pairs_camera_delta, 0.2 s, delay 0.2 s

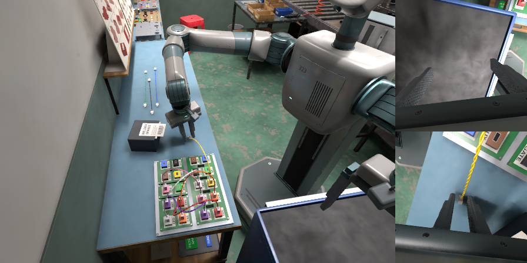R -38 21 950, 11 61 78, -87 43 -22, 27. L 312 199 431, 1 72 70, -47 -61 63, 128. Base. Camera 1509, -1 -72 -70

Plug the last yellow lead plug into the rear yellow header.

R: position x=+0 y=+2 z=+3 rotation rx=-0.1 ry=+0.0 rz=+0.0 | L: position x=+0 y=+0 z=+0 | base forward=+0 left=+0 turn_left=+0.0
